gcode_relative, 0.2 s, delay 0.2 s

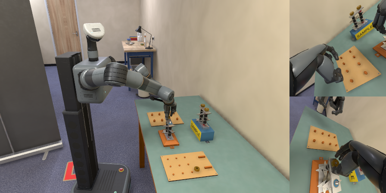R 536 -89 157, 1 0 -100, 34 94 0, 33, tips 17 22 124, 26 71 125, 6 71 125, -13 40 66. L 446 137 204, 0 -1 -100, -97 -25 0, 15, tips 17 -25 108, 26 -69 109, 6 -44 75, -13 -40 67. Base. Camera 478 -1142 754, -8 91 -40, 100 9 0

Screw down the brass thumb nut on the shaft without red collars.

T1 G91 G1 X-0.5 Y-1.5 Z-0.2 A0.1 B-0.2 C18.0 S31.9
